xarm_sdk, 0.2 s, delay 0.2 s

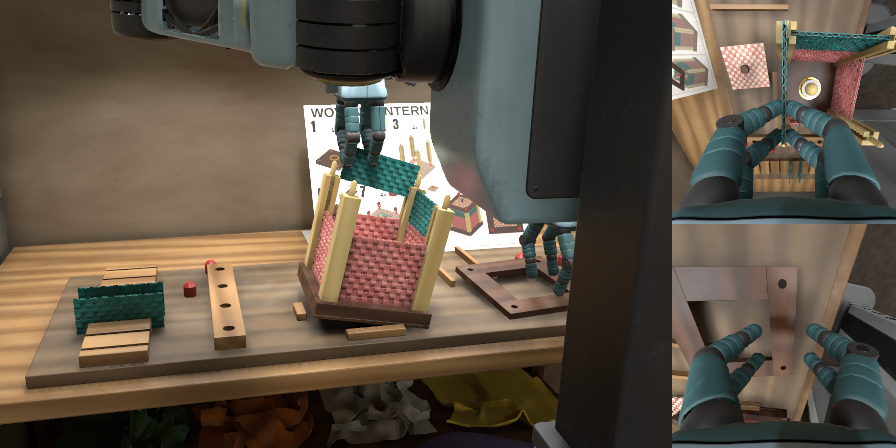R 350 -113 69, 2 0 -100, -98 -19 -2, 46, tips 19 -31 131, 19 31 131, -19 31 131, -19 -31 131. L 449 158 231, 0 -1 -100, -100 -6 0, 0, tips 18 7 130, 19 -7 130, -19 -7 131, -19 8 130. Base. Camera -502 333 414, 95 -14 -28, -15 -99 0
right.set_servo_cartesian([349.6, -113.2, 68.8, -178.7, -0.1, -79.2])
right.set_gripper_position(346)
right.move_thumb(18.6, -30.6, 130.9)
right.move_index(18.6, 31.1, 131.0)
right.move_middle(-18.6, 31.1, 131.0)
right.move_ring(-18.6, -31.1, 131.0)
left.set_servo_cartesian([448.9, 157.8, 230.7, 179.8, -0.3, -86.6])
left.set_gripper_position(0)
left.move_thumb(18.4, 7.1, 130.3)
left.move_index(18.6, -7.1, 130.3)
left.move_middle(-18.6, -6.8, 130.6)
left.move_ring(-18.6, 7.5, 130.3)
base.move(0.0, 0.0, 0.0)

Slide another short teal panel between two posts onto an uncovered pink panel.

right.set_servo_cartesian([349.6, -113.4, 69.0, -178.7, -0.1, -79.2])
right.move_thumb(18.6, -31.2, 130.9)
right.move_index(18.6, 31.4, 131.1)
right.move_middle(-18.6, 31.5, 131.1)
right.move_ring(-18.6, -31.5, 131.1)
left.set_servo_cartesian([449.0, 156.8, 223.8, 180.0, 0.0, -86.6])
left.move_thumb(18.5, -6.1, 124.1)
left.move_index(18.6, 13.3, 118.4)
left.move_middle(-18.6, 14.1, 118.4)
left.move_ring(-18.6, -13.0, 119.0)
